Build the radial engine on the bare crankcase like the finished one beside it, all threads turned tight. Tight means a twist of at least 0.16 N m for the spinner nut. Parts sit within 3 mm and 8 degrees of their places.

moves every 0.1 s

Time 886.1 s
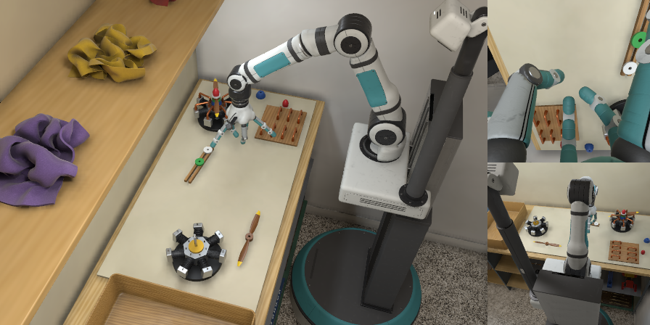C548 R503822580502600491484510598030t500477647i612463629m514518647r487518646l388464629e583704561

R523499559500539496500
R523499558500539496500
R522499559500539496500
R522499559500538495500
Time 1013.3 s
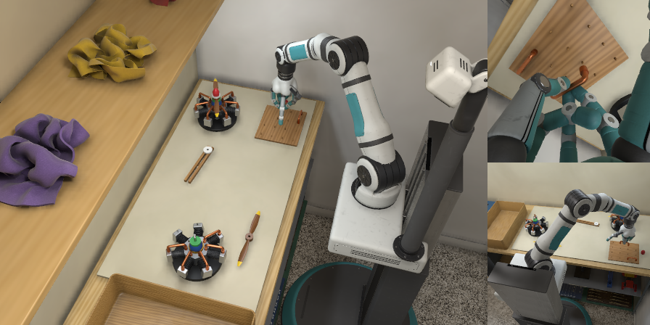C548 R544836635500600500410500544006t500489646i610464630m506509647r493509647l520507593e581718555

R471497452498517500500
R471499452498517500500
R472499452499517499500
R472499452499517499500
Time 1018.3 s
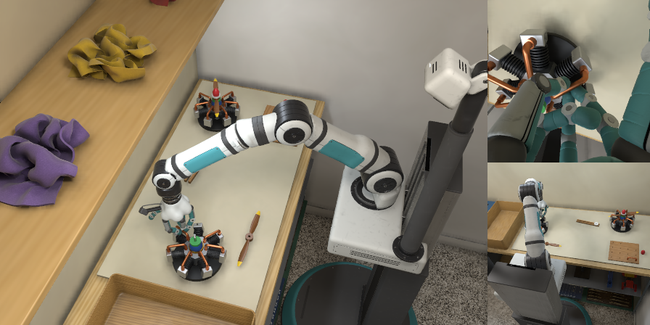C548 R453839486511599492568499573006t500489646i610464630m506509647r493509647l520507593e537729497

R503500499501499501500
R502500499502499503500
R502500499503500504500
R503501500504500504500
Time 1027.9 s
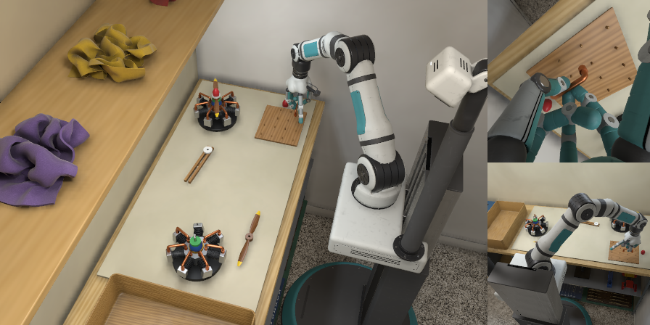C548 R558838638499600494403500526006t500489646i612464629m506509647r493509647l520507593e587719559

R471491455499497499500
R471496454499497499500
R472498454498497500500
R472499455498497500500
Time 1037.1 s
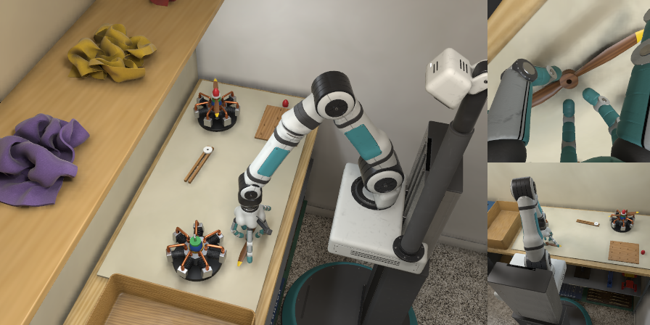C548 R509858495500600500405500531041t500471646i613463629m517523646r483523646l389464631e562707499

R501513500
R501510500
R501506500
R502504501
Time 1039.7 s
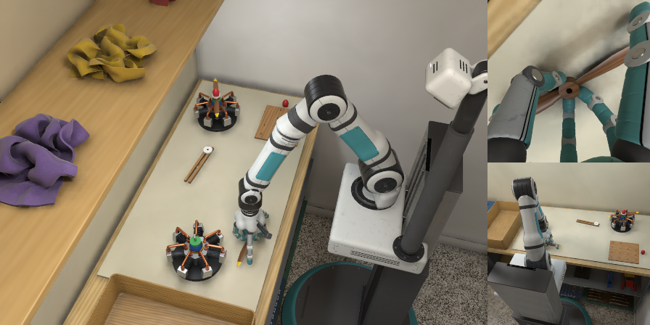C548 R509862495500600500405500531023t500480647i600468640m511516646r489515646l401468640e557710498

hold
Ri503499498l496499497
Rm496493496l494498495
Rl494498495
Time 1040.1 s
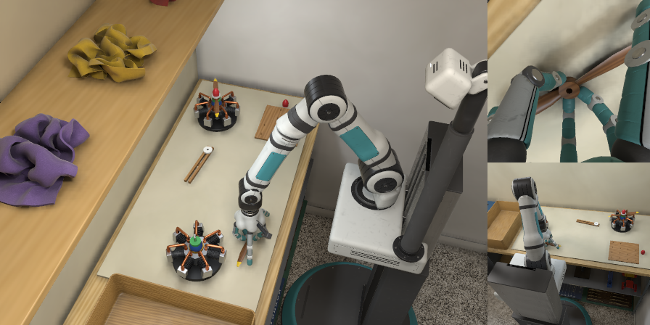C548 R509862495500600500405500531023t500481647i605466636m511516646r489515646l396466636e557710498

Ri503499498l495498496
hold
hold
hold
R501493501
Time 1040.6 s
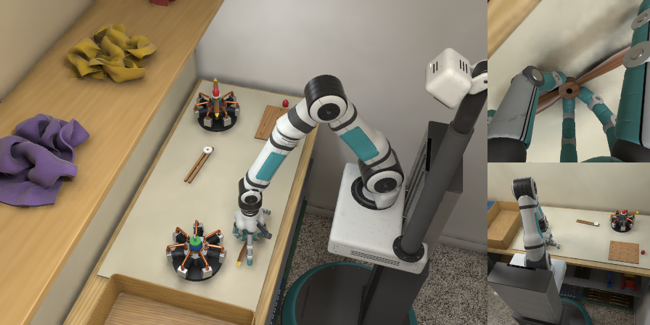C548 R509862495500600500405500531023t500481647i606466636m511516646r489515646l391464631e557710498

R501485501
R501474500
R500464500
R495457498
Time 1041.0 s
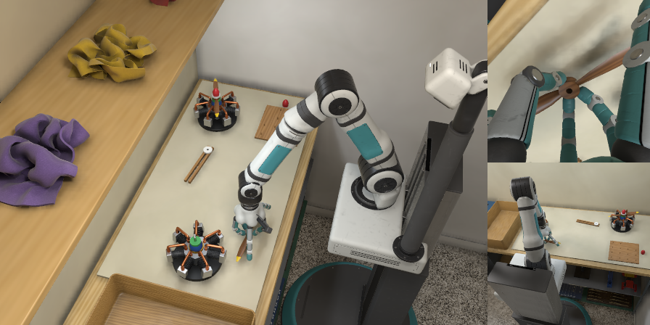C548 R508852495499600500405499531023t500481647i606466636m511516646r489515646l391464631e566705499

R488454495500501500500
R475453489499502500500
R464453483499503499500
R455454479499504499500
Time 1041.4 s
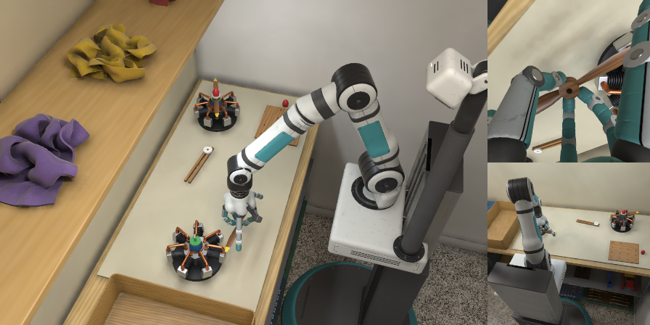C548 R498832490500600499406500534023t500481647i606466636m511516646r489515646l391464631e574701498

R449456477498504499500
R448463477498505500500
R450474478498505500500
R458496481499504500500
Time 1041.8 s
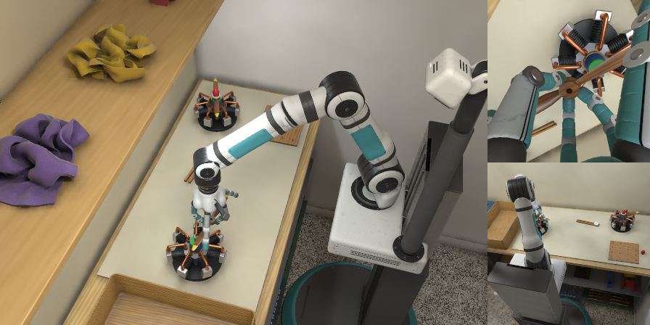C548 R476816480501600497408502540023t500481647i606466636m511516646r489515646l391464631e565706495

R467515485499502500500
R479520490499501501500
R490515496499501501500
R499507500
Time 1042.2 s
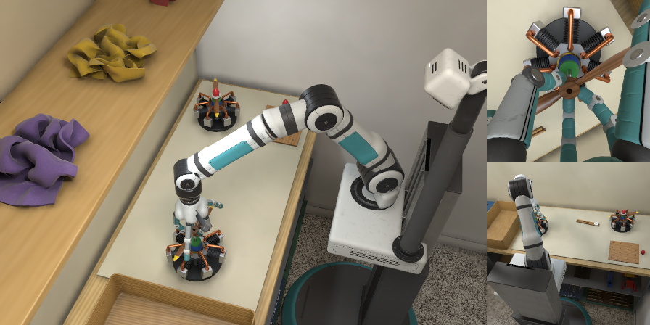C548 R465823475501600496409503542023t500481647i606466636m511516646r489515646l391464631e554713492

R501501501
hold
hold
R502502501
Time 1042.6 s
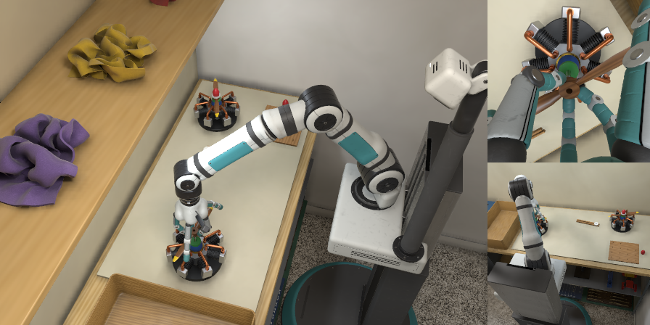C548 R465824474501600496410502543023t500481647i606466636m511516646r489515646l391464631e554713492

R502505501
R501506501
R501505500
R502504500
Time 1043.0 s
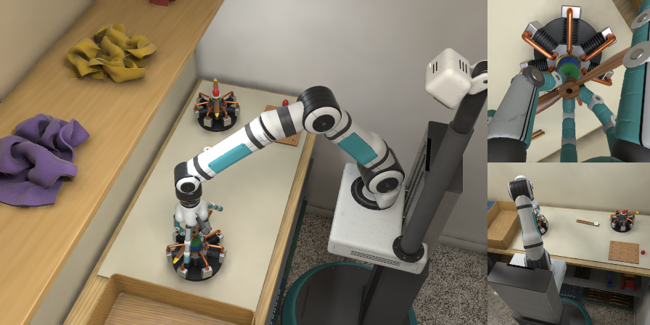C548 R465826474501600496410502543023t500481647i606466636m511516646r489515646l391464631e553714492

R502504501
hold
R501500501
hold
hold
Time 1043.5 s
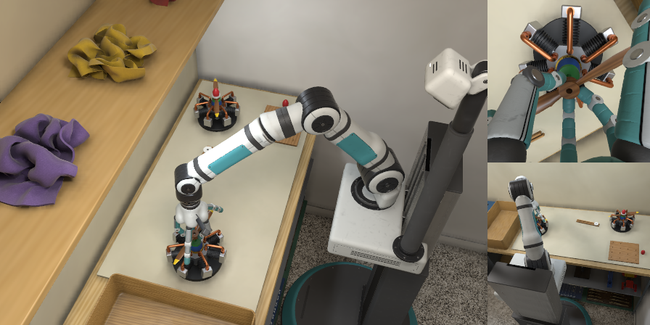C548 R465828474501600496410502543023t500481647i606466636m511516646r489515646l391464631e552714492

R501505501
R501511501
R502511501
R502507500
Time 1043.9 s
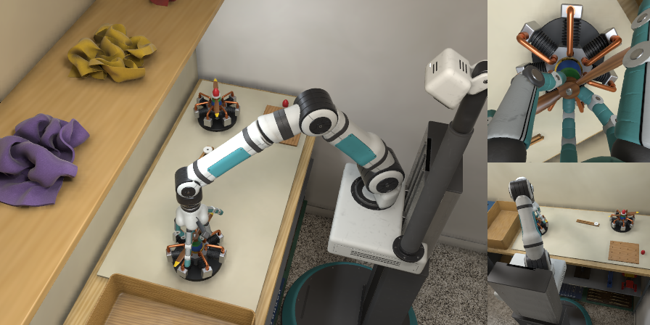C548 R465832475501600496410503543023t500481647i606466636m511516646r489515646l391464631e551716492

R501504500
R501502501
R501500501
hold
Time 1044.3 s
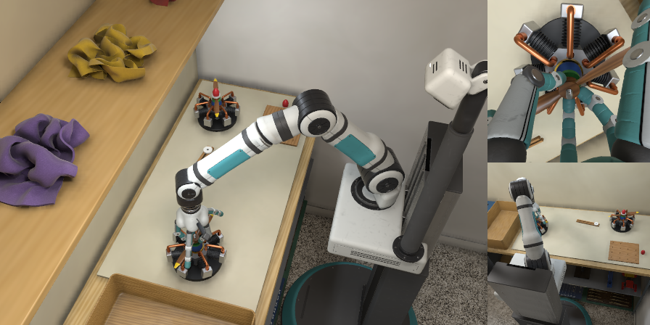C548 R465833474501600496410502543023t500481647i606466636m511516646r489515646l391464631e550716492

hold
Rt500495499i503499498m502503500r498503500l498499498
hold
hold
Rt500494500i502499498m502503500r498503500l499500499
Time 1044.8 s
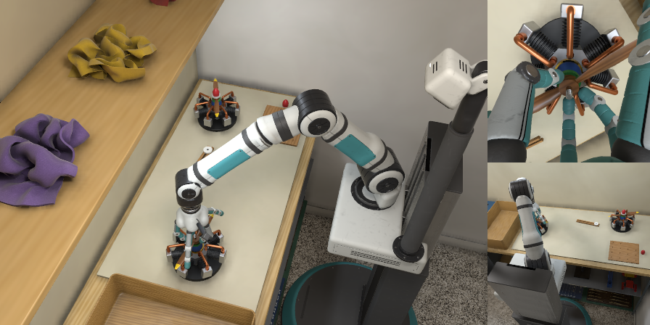C548 R465833474501600496410502543029t500476646i608465634m513518646r487518646l389464630e550716492

Rt500497501i502499498m503503500r498503500
Ri502499498r497503501
Ri502499498
Ri502499498
Ri502499498r500501500
Ri502499497
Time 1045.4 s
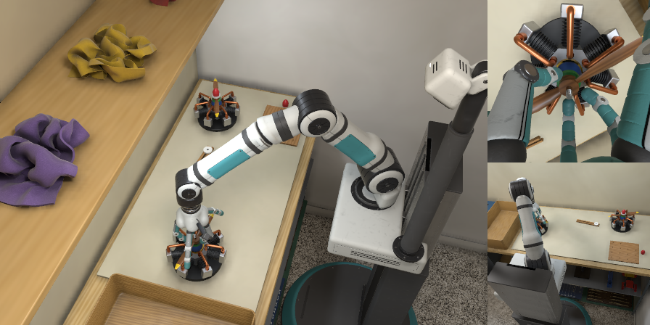C548 R465833474501600496410502543037t500473647i611464631m515521646r484521646l389464629e550716492

Ri502500497
Ri502500497
R501498501t500498500i500500501m501502500r499502500l500500501
R501493501t500495500i502499500m503505500r496505500
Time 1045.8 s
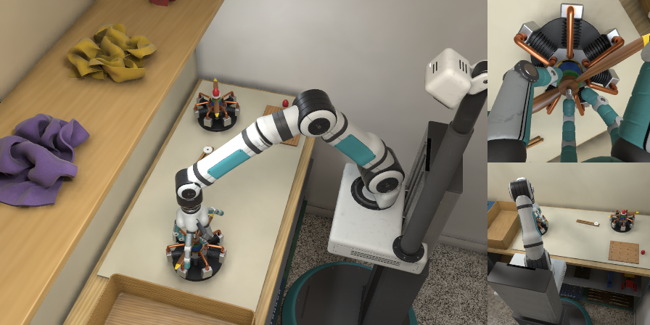C548 R465833474501600496410502543038t500473647i612464629m516522646r484522646l388464629e550716492

R502485502t500494500m504505500l499500500
R502475510
R502469520501500501500
R502475535
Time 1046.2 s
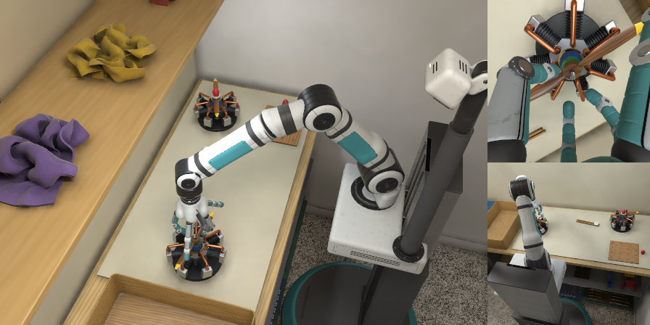C548 R465826477500600496410502543049t500467647i612463630m519526646r481526646l387463629e554713494

R503485548502501501500
R503493557503501501500
R503497560503500501500
R503499561503500501500
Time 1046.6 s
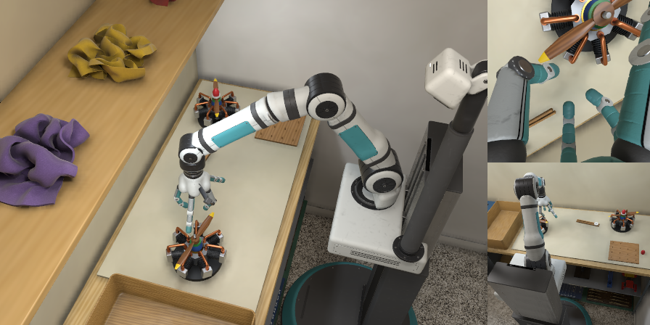C548 R466820502499600499410499543050t500467647i612463630m520527646r481526646l387463629e557710502

R503499561503501502500
R503499560
R504499560503501501500
R504499561503501501500
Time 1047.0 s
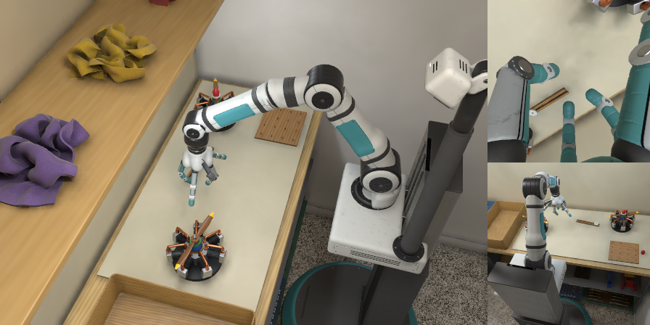C548 R466820528497600503410496544050t500467647i612463630m520527646r481526646l387463629e558710511

R503499561503500502500
R503500561503500502500
R503504561503501502500
R504514561503501502500
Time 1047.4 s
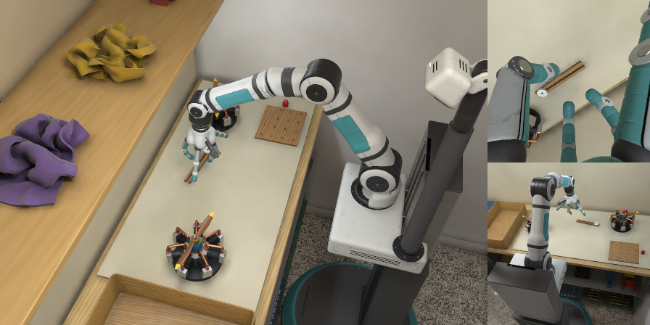C548 R467821555494600506411492545050t500467647i612463630m520527646r481526646l387463629e557713520

R504526561503501501500
R503537561503501501500
R503544559503501502500
R503544555503501502500
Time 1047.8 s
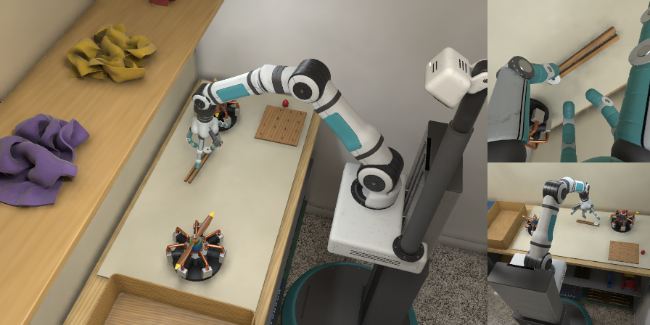C548 R467836581493599510412489545050t500467647i612463630m520527646r481526646l387463629e550723533

R503540549503500502500
R503530535
R502519520
R501508508
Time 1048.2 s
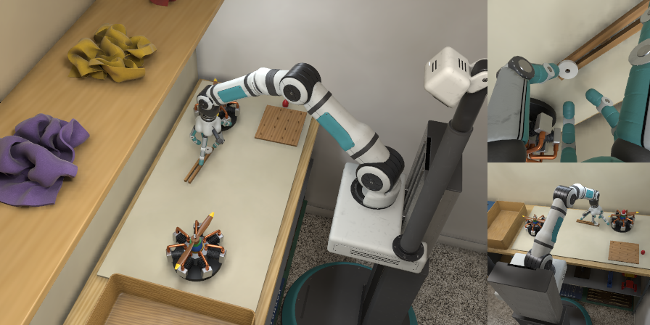C548 R468849598491599512412487545050t500467647i612463630m520527646r481526646l387463629e546734542

hold
R501499500501501501500
hold
hold
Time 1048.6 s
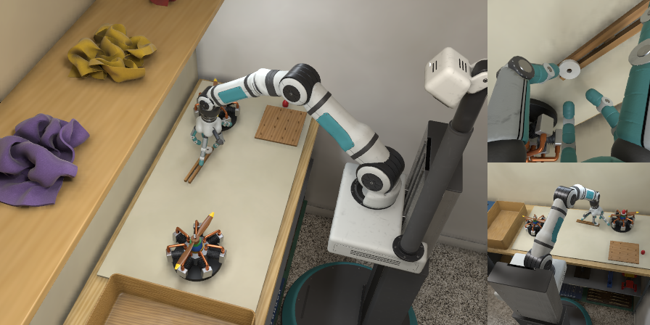C548 R468850598490599513412486546050t500467647i612463630m520527646r481526646l387463629e546734542

hold
hold
R500499499
R500499498
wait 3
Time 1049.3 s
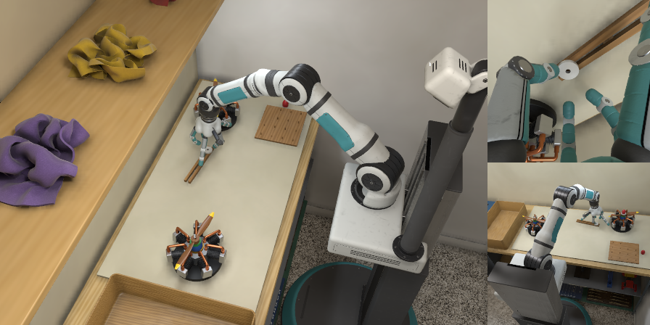C548 R468850598490599513412486546050t500467647i612463630m520527646r481526646l387463629e546734542

R501506500
R501513500500500499500
R501516500
R501516499
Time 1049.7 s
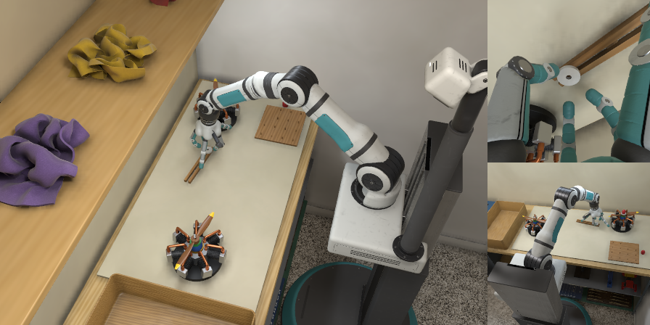C548 R468855598492599513412487546050t500467647i612463630m520527646r481526646l387463629e545737543

R501513499
R501510500
R501506500
R501503500
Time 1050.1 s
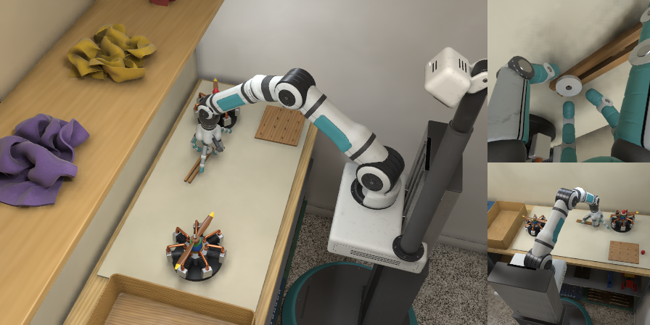C548 R468860598491599513412486546050t500467647i612463630m520527646r481526646l387463629e543739544

hold
R501500500
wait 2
Rt500502500i501500499m499499500r501499500
Rt500505500m497496500r503496500
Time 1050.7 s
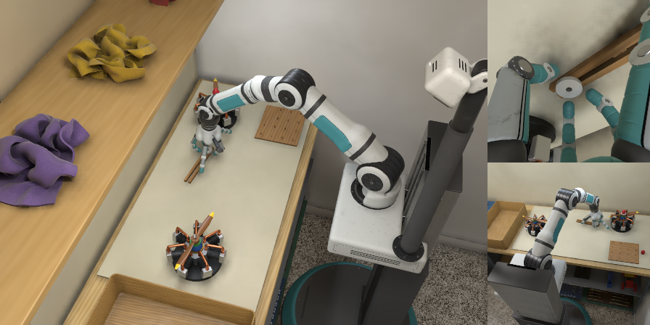C548 R468861598491599513412486546049t500467647i612463630m519527646r481526646l387463629e543740544

Rt500505500
Rt500505500m497496500r503496500
Rt500505500m497496500r503496500
Rt500505500m497496500r503496500
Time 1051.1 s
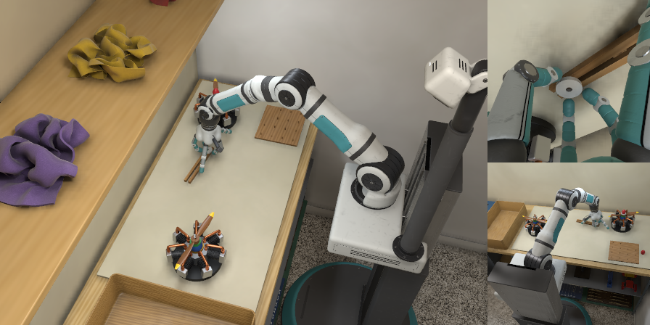C548 R468861598491599513412486546039t500473647i611464631m517523646r484522646l387463629e543740544

Rt500505500m497496500r503496500
Rt500505500m497496500r503496500
Rt500503499m499498499r501498499
Rt500506496i500500499m497496497r503496497l502501502
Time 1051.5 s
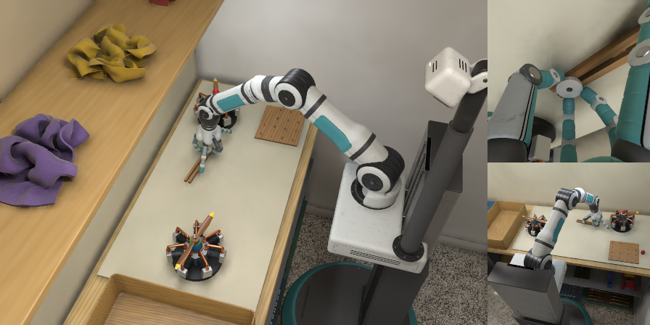C548 R468861598491599513412486546033t500476647i611464631m515520647r486520647l387463629e543740544

Rt500509495i497501503m495494496r505494496l506502505
Ri494502505l507502506
Ri494502505m496494497r504494497l506502505
Ri494502504l506502505
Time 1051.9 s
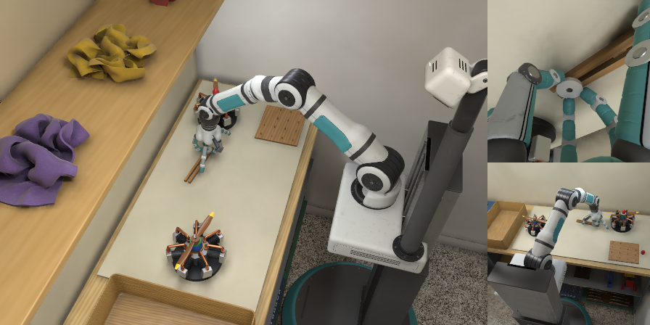C548 R468861598491599513412486546031t500477646i604466637m514520646r486520646l394466635e543740544

Ri495502504l506502505
Ri496501503l506502504
Ri495502503l505501503
Ri502499498l498499498
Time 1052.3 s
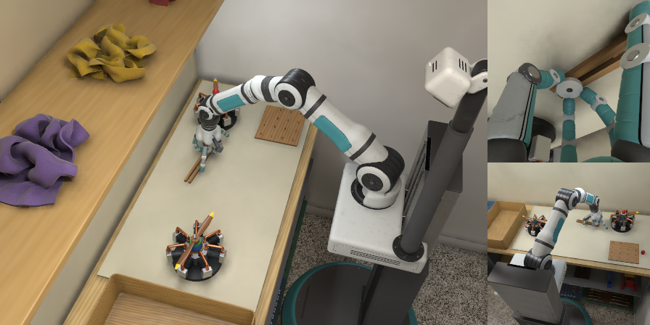C548 R468861598491599513412486546031t500477646i598468641m514519646r486520646l401468640e543740544

Ri502499499l498499498
Ri502499498
Ri502500498l498500498
Ri502500498
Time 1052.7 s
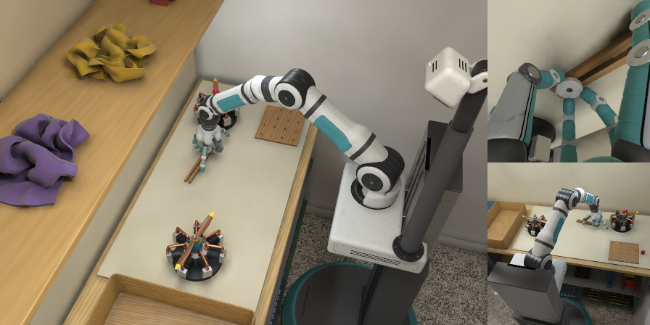C548 R468861598491599513412486546031t500477646i601467639m514519646r486520646l398467638e543740544

Ri502500498l497499498
Ri502499498l497499497
hold
hold
hold
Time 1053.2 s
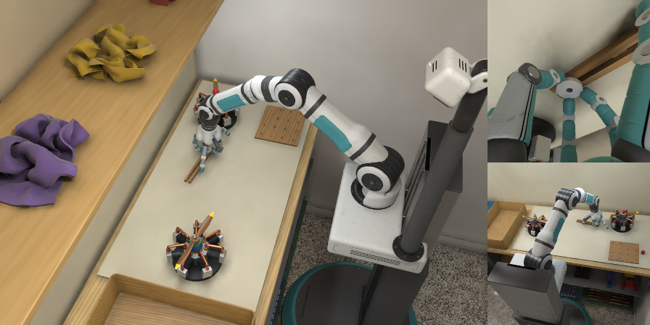C548 R468861598491599513412486546031t500477646i603467636m514519646r486520646l395466635e543740544

R501493499
R501484500
R501471500i504499497l495498496
R501461498
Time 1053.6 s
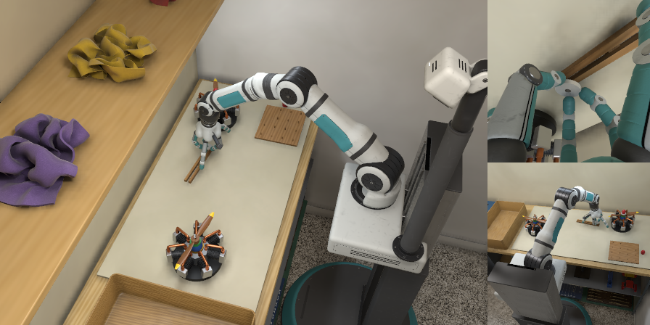C548 R468854598491599513412486546027t500479645i604466636m513519646r487518645l394466634e545736543

R500454490500501500500i504499497l495498496
R500451479500503500500i504499497l497499497
R499451464500505499500i503499497
R499451451500507499500
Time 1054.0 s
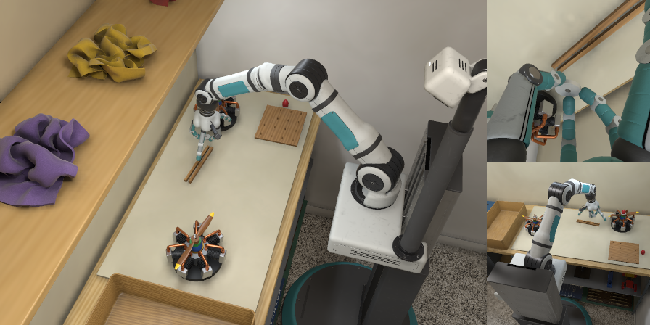C548 R468837592492599513414486548027t500480645i608465632m513519646r487518645l390464630e551724535

R498453443500508499500
R499456440499509499500
R499467439499509499500
R499478439500509499500
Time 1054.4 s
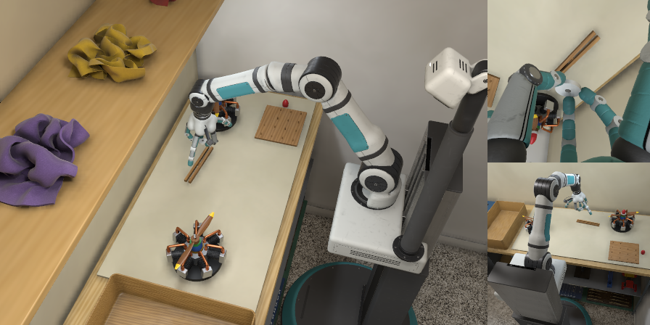C548 R467816563495599514421487560027t500480645i610465631m513519646r487518645l390464631e558713521

R498490439500509500500
R498496440499509500500
R499499440499509500500
R500500440500509500500
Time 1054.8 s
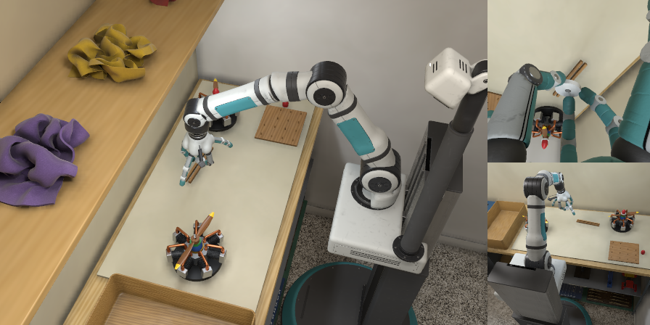C548 R466814537497599515430487570027t500480645i610465631m513519646r487518645l390464631e560709510

R500500440500509500500
R499499440500509500500
R499499440500509500500
R499499440499509500500
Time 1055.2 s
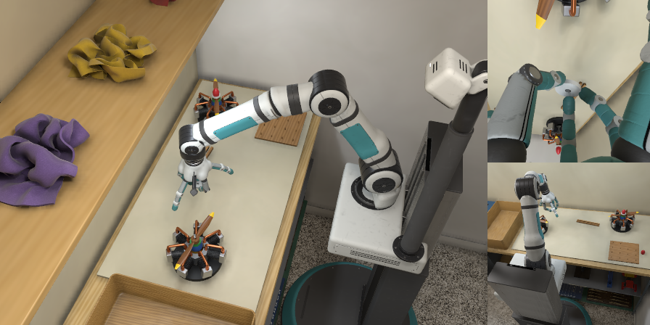C548 R466814510499599517440486579027t500480645i610465631m513519646r487518645l390464631e559709501

R499501440499509500500
R499506441500508500500
R500516445500508500500
R500523452500507500500
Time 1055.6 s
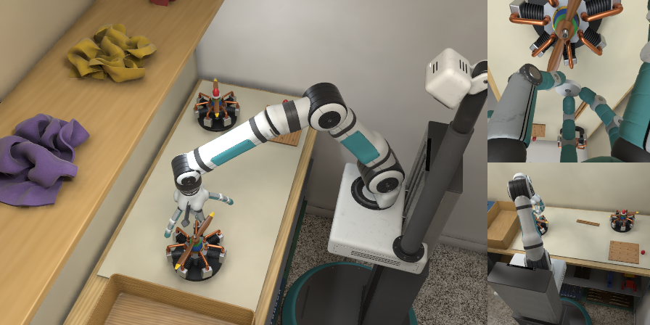C548 R465817484501598517451486586027t500480645i610465631m513519646r487518645l390464631e555712491

R501523466500505500500
R501516479499503500500
R501508491
hold
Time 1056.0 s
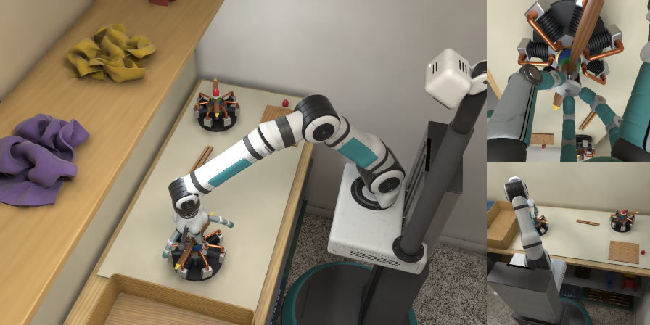C548 R465825473503598517456486589027t500480645i610465631m513519646r487518645l390464631e551716486

hold
hold
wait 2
R502499502
hold
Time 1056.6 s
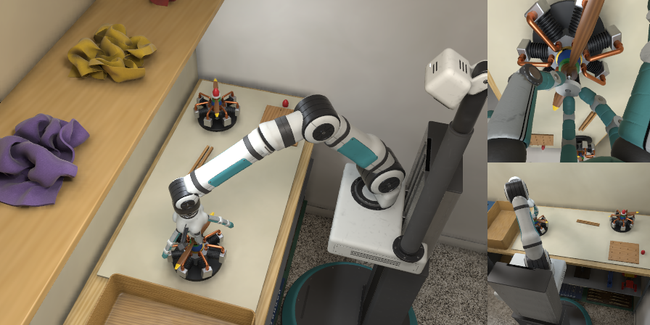C548 R465825474503599517456486589027t500480645i610465631m513519646r487518645l390464631e551716486

hold
R501498501
hold
R501499501501500500500
R501500500503500497500
